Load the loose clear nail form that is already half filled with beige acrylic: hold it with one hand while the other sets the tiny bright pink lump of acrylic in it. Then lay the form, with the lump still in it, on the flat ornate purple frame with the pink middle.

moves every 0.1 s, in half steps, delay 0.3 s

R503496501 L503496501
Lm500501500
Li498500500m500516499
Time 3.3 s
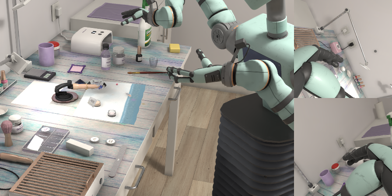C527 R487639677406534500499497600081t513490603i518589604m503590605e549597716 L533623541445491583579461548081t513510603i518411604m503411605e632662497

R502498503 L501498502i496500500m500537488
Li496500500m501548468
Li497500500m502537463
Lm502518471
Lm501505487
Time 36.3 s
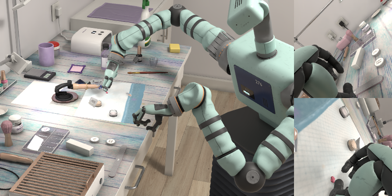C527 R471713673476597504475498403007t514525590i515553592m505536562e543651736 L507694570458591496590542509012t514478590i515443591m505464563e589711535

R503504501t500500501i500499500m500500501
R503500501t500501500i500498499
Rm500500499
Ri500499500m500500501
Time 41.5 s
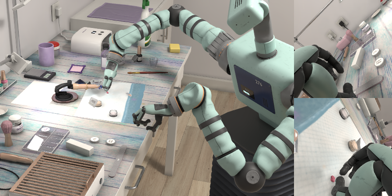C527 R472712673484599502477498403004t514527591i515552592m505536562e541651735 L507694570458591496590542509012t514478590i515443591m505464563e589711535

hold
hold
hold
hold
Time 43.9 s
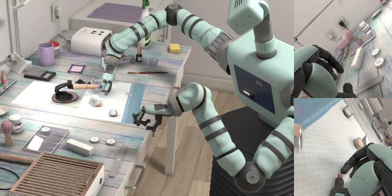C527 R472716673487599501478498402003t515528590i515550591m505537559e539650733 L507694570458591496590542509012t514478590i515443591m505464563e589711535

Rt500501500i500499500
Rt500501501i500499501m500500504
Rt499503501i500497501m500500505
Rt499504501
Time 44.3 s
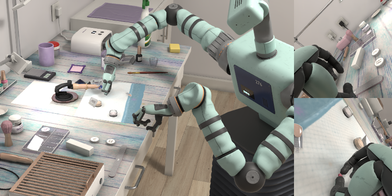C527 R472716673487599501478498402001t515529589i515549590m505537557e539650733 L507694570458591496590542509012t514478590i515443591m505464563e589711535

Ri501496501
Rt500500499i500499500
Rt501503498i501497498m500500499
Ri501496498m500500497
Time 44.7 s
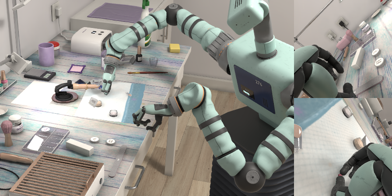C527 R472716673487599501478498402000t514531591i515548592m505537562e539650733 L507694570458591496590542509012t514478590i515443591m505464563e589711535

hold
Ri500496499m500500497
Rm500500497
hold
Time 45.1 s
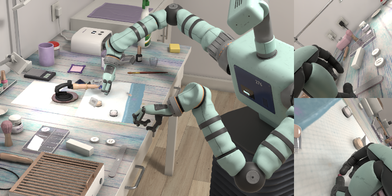C527 R472716673487599501478498402000t515531591i516547592m505537560e539650733 L507694570458591496590542509012t514478590i515443591m505464563e589711535

hold
hold
hold
hold
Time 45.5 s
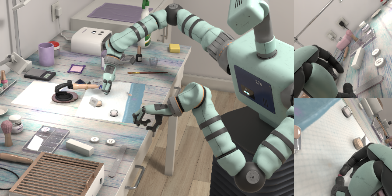C527 R472716673487599501478498402000t515531591i515547592m505537557e539650733 L507694570458591496590542509012t514478590i515443591m505464563e589711535

R503492501
R503486501
R504482500
R504480500
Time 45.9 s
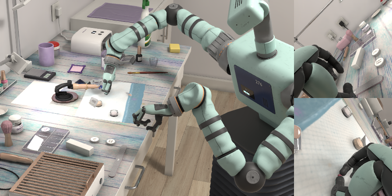C527 R472716673487599501478498402000t515531591i515547592m505537557e539650733 L507694570458591496590542509012t514478590i515443591m505464563e589711535

R504480500
R503482498
R504488500
hold
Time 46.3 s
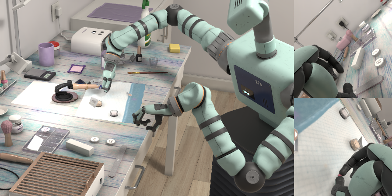C527 R472713673487599501478498402000t515531591i515547592m505537557e540650734 L507694570458591496590542509012t514478590i515443591m505464563e589711535

hold
hold
hold
Re496514500
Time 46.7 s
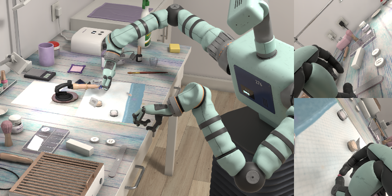C527 R472712673487599501478498402000t515531591i515547592m505537557e540651734 L507694570458591496590542509012t514478590i515443591m505464563e589711535

Re500536507
Re500546507
Re499550505
Re497550502
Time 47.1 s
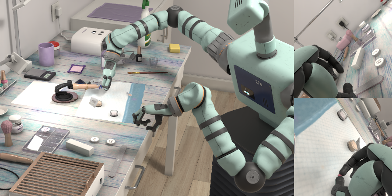C527 R472712673487599501478498402000t515531591i515547592m505537557e540652734 L507694570458591496590542509012t514478590i515443591m505464563e589711535

R503492498e500554500
R507484496e499542498
R510474489498504501500e499514498
R515474475493510504500e500500500
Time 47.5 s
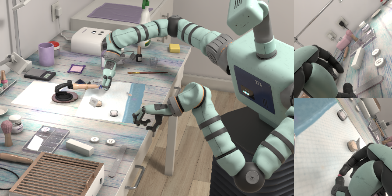C527 R472712673487599501478498402000t515531591i515547592m505537557e541663736 L507694570458591496590542509012t514478590i515443591m505464563e589711535

R517480459490516506500
R520486444485522507500
R523488434484524508500
R528490430482526509500
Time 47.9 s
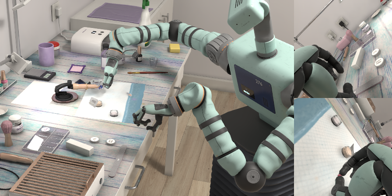C527 R474708669485599498473494404000t515531591i515547592m505537557e542669737 L507694570458591496590542509012t514478590i515443591m505464563e589711535

R527490425480528510500
R528490422482528509500e475494482
R530490421484528508500e464506475 Le500500500
R530494421489530502500e446508458
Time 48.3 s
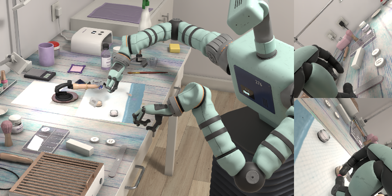C527 R478706654478597490455481413000t515531591i515547592m505537557e542667737 L507694570458591496590542509012t514478590i515443591m505464563e589711535

R526498423497532495500e429522440
R522500428503532489500e422548421
R520502429508530486500
R522500428511528487500
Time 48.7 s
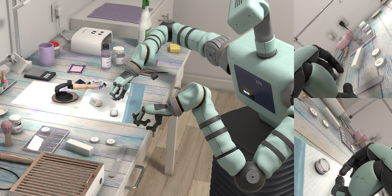C527 R484705634472595488435473429000t515531591i515547592m505537557e530668728 L507694570458591496590542509012t514478590i515443591m505464563e589710535

R523502430511528487500
R521500434511528487500
R519500439509526488500
R517506447508522490500
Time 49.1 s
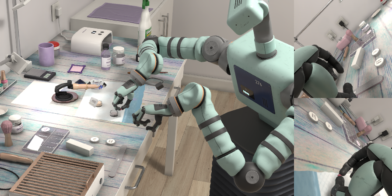C527 R488707619482598500418485445000t515531591i515547592m505537557e514680705 L507694570458591496590542509012t514478590i515443591m505464563e589711535

R512512458506518491500
R508522474504512495500
R505530490502506499500
R503526501
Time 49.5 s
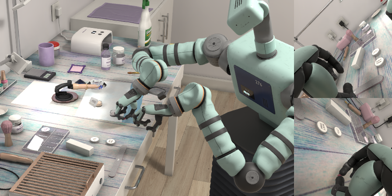C527 R491709608490599509410495458000t515531591i515547592m505537557e508682689 L507694570458591496590542509012t514478590i515443591m505464563e589711535

R499518503
R501508502500500500500
hold
hold
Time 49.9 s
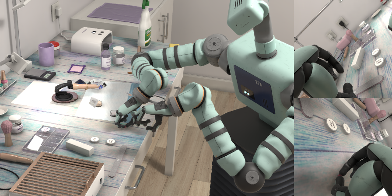C527 R492716606492599510408497461000t515531591i515547592m505537557e507686684 L507694570458591496590542509012t514478590i515443591m505464563e589711535

hold
hold
R501498502
hold
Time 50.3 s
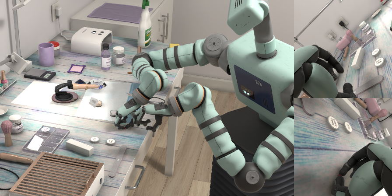C527 R492716606492599510408497461000t515531591i515547592m505537557e508686684 L507694570458591496590542509012t514478590i515443591m505464563e589711535

hold
R502496499
hold
Rt500503499i500498499
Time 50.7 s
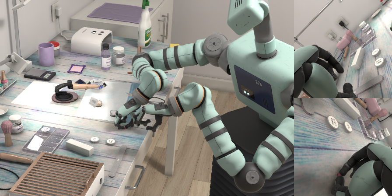C527 R492716606492599510408497461000t515531591i515547592m505537557e508686684 L507694570458591496590542509012t514478590i515443591m505464563e589711535

Rt500501500i500499500
Rt500499500i500501500
Rt500498500i500502500
Rt500497500i500503500
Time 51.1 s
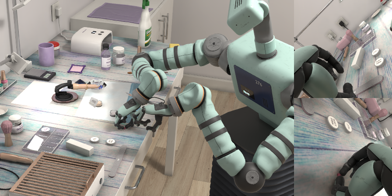C527 R492716606492599510408497461000t515531591i515547592m505537557e508686684 L507694570458591496590542509012t514478590i515443591m505464563e589711535

Rt500497500i499504500
Rt500493500i499508499m500500502
Ri499508499m500500504
Rm500500504
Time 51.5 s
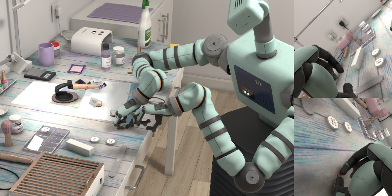C527 R492716606492599510408497461002t515528591i515549592m505537557e508686684 L507694570458591496590542509012t514478590i515443591m505464563e589711535

Rm500500503
Rm500500502
hold
Rm500500501
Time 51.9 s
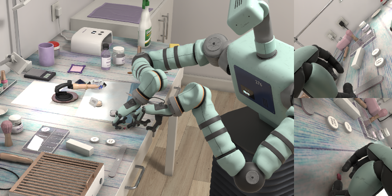C527 R492716606492599510408497461011t515523591i514557591m505537560e508686684 L507694570458591496590542509012t514478590i515443591m505464563e589711535

hold
hold
R503476498 L501500509500508500500
R505454501 L499504517501516502500
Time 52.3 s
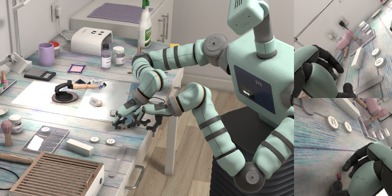C527 R492716606492599510408497461012t515522591i514557591m505536562e508686684 L507694570458591496590542509012t514478590i515443591m505464563e589711535

R507448524499498498500 L497508523501522502500
R509452553498494497500 L496510528501526502500
R505468579498492497500 L494510532501530502500
R503486594495492496500e539482607 L494510532501530502500
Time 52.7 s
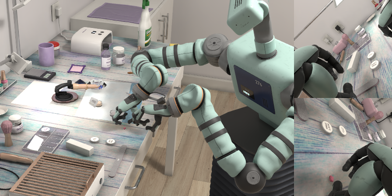C527 R492709608493599510408497461012t515522591i514557591m505536562e507681686 L506696574458591501591542499012t514478590i515443591m505464563e590710533

R503496598495490496500 L494510532501530502500
R504498596498490497500 L495510531501530502500
R503498582498492497500 L497508525501526502500
R503498571498494497500 L496508521501520502500
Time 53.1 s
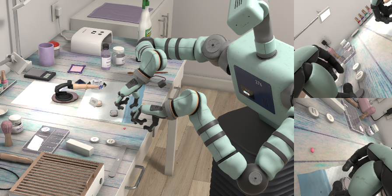C527 R493705625495600506410498456012t515522591i514557591m505536562e511677703 L504699580458590509588543481012t514478590i515443591m505464563e590710531

R505498562498494497500e561450562 L498506520501520502500
R505498567498492497500e564518555 L497506523501522502500
R504496580498492497500e573580554 L495508526500524500500
R503498590498492497500 L495510526500524500500
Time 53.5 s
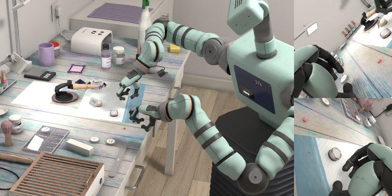C527 R494705644497600503414499449012t515522591i514557591m505536562e530661728 L503701587459590518582544464012t514478590i515443591m505464563e590708530

R503502590499492498500 L497508525501524502500
R503510575499494498500 L496508521501522502500
R504522553499496498500 L497504518501518502500
R503528528 L499502514500514500500
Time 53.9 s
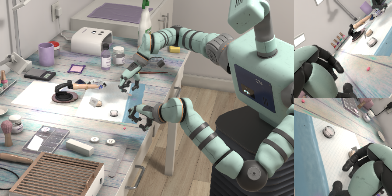C527 R494705660499600501417499444012t515522591i514557591m505536562e543674737 L502704592463589524575545451012t514478590i515443591m505464563e589706530

R502528511 L499502510500510500500
R503520501 L500500504
L501498502500502500500
L503496501
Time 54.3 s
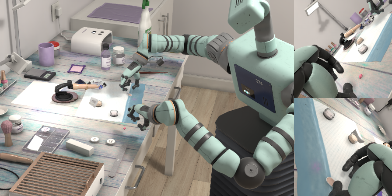C527 R494712670500600500419500441012t515522591i514557591m505536562e557686740 L501706597466589530567545441012t514478590i515443591m505464563e586704531

R503496501
hold
R503498501 L498500504497498495500
R502500499 L490502511491496489500
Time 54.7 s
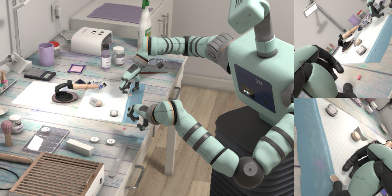C527 R494713670499600500419500442012t515522591i514557591m505536562e557687740 L501706597466589530567545441012t514478590i515443591m505464563e586704531

R502502499 L484502517484494482500
R503504501 L477504521481492476500
R503504501 L476506522480490475500
R502502499 L478506522481490476500
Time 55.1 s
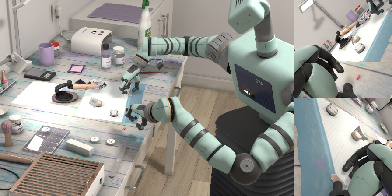C527 R494714670500600500419500442012t515522591i514557591m505536562e557687740 L499707599471593525570538440012t514478590i515443591m505464563e584702532

R502502499 L484504519483492480500
Re495510496 L486504515487494482500
R504500500 L490508511490496487500
R502500499 L494514506493498492500
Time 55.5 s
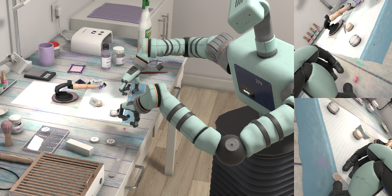C527 R494715670500600500419500442012t515522591i514557591m505536562e557688740 L494709603488599509580515441012t514478590i515443591m505464563e573691540

R502498499 L499508503496498498500
L503502501
hold
hold
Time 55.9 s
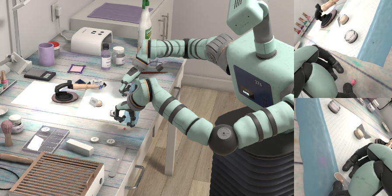C527 R494716670500600500419500442012t515522591i514557591m505536562e558690740 L492712605497600502582503443012t514478590i515443591m505464563e568686546

L502498499
L502504499t500495500i500505500
L502510499
L504512500
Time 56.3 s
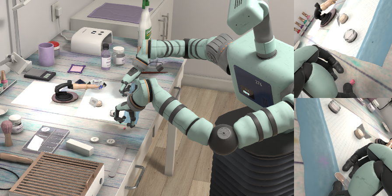C527 R494716670500600500419500442012t515522591i514557591m505536562e558690740 L492712605497600502582503443012t514478590i515443591m505464563e568686547

L504510500
R503496501 L502508499t501499499i501504499m500500499
L502506499t500502500i500501500
Lt501499499i501503499
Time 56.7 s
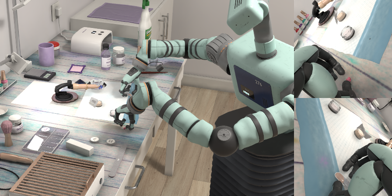C527 R494716670500600500419500442012t515522591i514557591m505536562e558690740 L492716605497600502582503443005t514473590i515447591m505464563e569688547

Lt501493497i501508496m500500498
Lt501490496i502510495m500500497
L503498501t500501502i499497502m500500501
Li499494503
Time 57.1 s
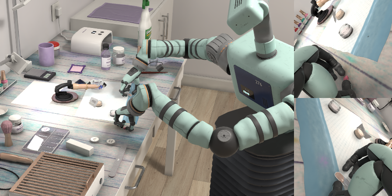C527 R494716670500600500419500442012t515522591i514557591m505536562e558690740 L492717605497600502582503443002t515472589i516451590m505464561e569689547

Lt499504502i498493503m500500502
Lt500504502m500500501
Rt500503499i500498500 Lt500504502
Rt500505500i500495501
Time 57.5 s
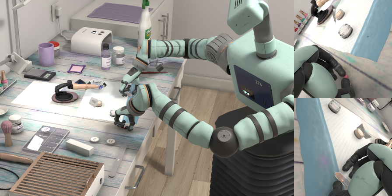C527 R494716670500600500419500442012t515522591i514557591m505536562e558690740 L492717605497600502582504443001t515470590i515450591m505464562e569689547

hold
Rt500503500i501495500 Lt500503502i500498502
Ri501494500
Rt500501500i501494500 L502496499
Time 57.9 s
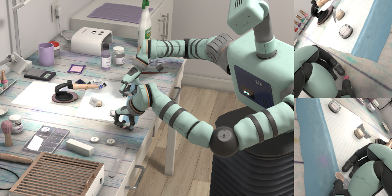C527 R494716670500600500419500442008t515525590i514555592m505536562e558690740 L492717605497600502582504443004t515472590i515448591m505464562e569688547

Rt500501500i501495500 Lt500503501
Rt500502500i501494499 Li499499501
Rt500499499i500498499 Li499500500
Rt500500499i500498499m500500498
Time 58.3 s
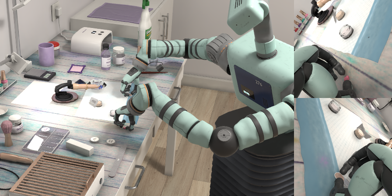C527 R494716670500600500419500442002t515527591i516548592m505536562e558690740 L491716605497600502582503443006t515474591i515447593m505464562e569688547

Lt499500500
Rt500503499i500497499m500500497
Lt500499500i500501500
Rm500500498
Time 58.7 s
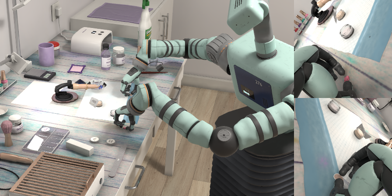C527 R494716670500600500419500442002t514526590i516546592m505536561e558690740 L491716605497600502582504443007t515475591i515447592m505464562e569688547

Li500501499
Lt501499500
Lt500496500i500506500
Li500505500
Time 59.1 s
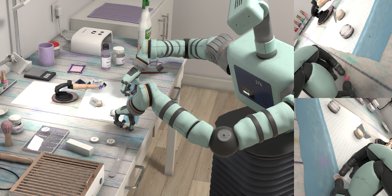C527 R494716670500600500419500442002t514526591i516546592m505537559e558690740 L491716605497600502582504443006t514474591i515448592m505464562e569688547

L503498501t500496500i501505500
Lt500497500i501505500
Lt500497500i501505500
Lt500497500
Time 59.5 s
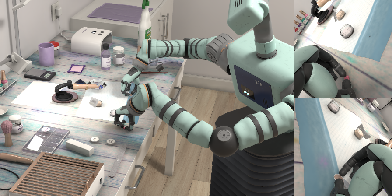C527 R494716670500600500419500442002t514526591i516546592m505537558e558690740 L491716605497600502582503443001t514471591i515452592m505464562e569688547

Lt500500499i500501499
Lt501499498i500501498m500500498
Lm500500497
Lt500497499i500503499
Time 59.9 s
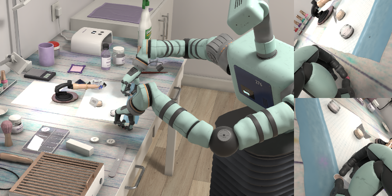C527 R494716670500600500419500442002t514526591i516546592m505537558e558690740 L491716605497600502582504443000t514470591i516455593m505464562e569688547

Lt500497499m500500497
hold
hold
R502492499 L503492498
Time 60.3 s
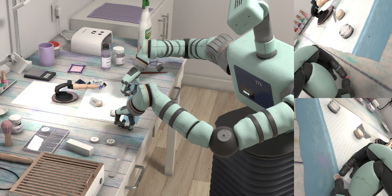C527 R494716670500600500419500442002t514526591i516546592m505537558e558690740 L492717605497600502582503443000t515470590i516455592m505464560e569688547

R502486499 L503486498
R503480501 L503480501
R503478501 L503478501
R503478498 L504478500
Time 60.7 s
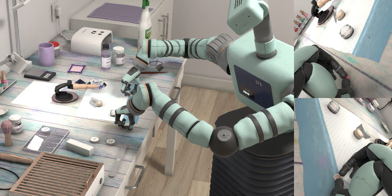C527 R494715670500600500419500442002t514526591i515546592m505537558e557689740 L492715605497600502582503443000t515470590i516455592m505464558e569688547

R502480499 L503480498
R503486501 L502488499
hold
hold
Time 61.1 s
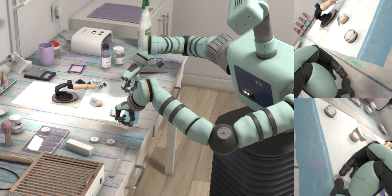C527 R494711670499600500419500442002t514526591i515546592m505537558e556687740 L492712605497600502582504443000t515470590i516455592m505464558e568686547

R502484496500498500500 L503490498
R503474493500492500500 L503486498
R504480488500484500500 L504484500502500499500
R507488481500478500500 L505484501503500498500
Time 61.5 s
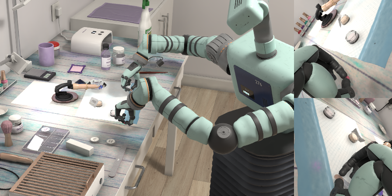C527 R494709670500600500419500441002t514526591i515546592m505537558e556685741 L492711605497600502582503443000t515470590i516455592m505464558e568685547

R507492477500472500500 L503486501505500497500
R507496473500466500500 L504488502507502496500
R507496470500464500500e473506486 L505490501508502493500
R508494472500464500500 L505490501509500492500
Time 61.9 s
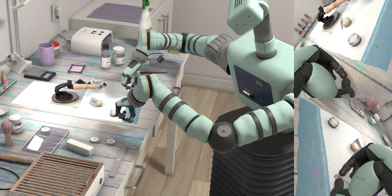C527 R495707666500600500428500431002t514526591i515546592m505537558e554683740 L492708605498600504582503443000t515470590i516455592m505464558e568684546

R508494472500464500500 L507490503510500494500
R508496472500464500500 L508488502512502493500
R508496472500466500500 L508488502511502491500
R508494472498466501500 L508490505511502491500
